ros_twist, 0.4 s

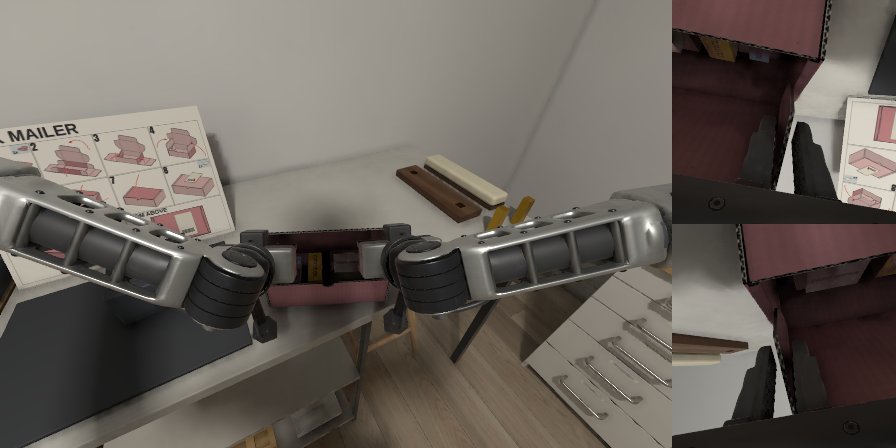R 468 -86 891, 81 6 -58, -9 100 -2, 15. L 456 115 891, 82 5 -58, -4 100 3, 15. Base. Head 0 40. Camera 125 -1 1226, 77 -1 -64, -1 -100 0

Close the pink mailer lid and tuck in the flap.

right_twist: {linear: {x: -0.068, y: -0.064, z: 0.074}, angular: {x: -0.16, y: 0.28, z: 0.12}}
right_gripper: {position: 0.015}
left_twist: {linear: {x: -0.072, y: 0.046, z: 0.064}, angular: {x: 0.15, y: 0.30, z: -0.14}}
left_gripper: {position: 0.015}
cmd_vel: {linear: {x: 0.000, y: 0.000}, angular: {z: 0.000}}
head: {pan: 0.00, tilt: 0.00}
